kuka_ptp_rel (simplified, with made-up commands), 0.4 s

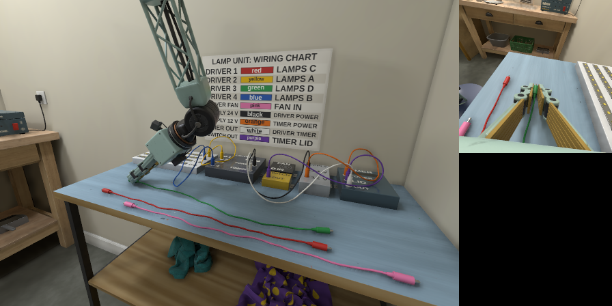R joints 28 55 105 49 63 19, 686 -93 869, -4 78 -63, 100 5 0, 12. Torso joints 145. Camera 185 -648 1155, 89 36 -29, 38 -92 0

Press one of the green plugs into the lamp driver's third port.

PTP_REL {A1 -0.39, A2 -2.91, A3 0.46, A4 -1.24, A5 0.11, A6 2.52}
GRIP(0.4)
